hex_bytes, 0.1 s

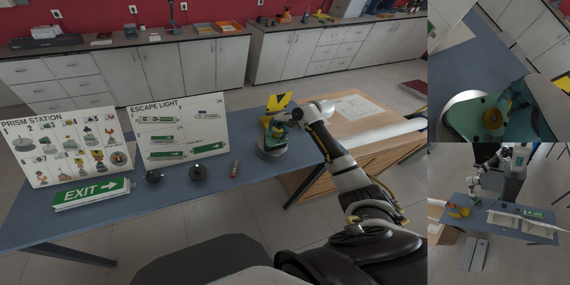R 290 543 536, 0 100 -1, -52 1 85, 32, tips 15 16 124, 15 82 126, 6 43 74, -10 40 66, -22 39 60. Base. Camera 674, 0 75 66, 100 0 0

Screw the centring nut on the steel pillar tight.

800800800800800800ADB800800800800800800800800800800800800800800800800800800
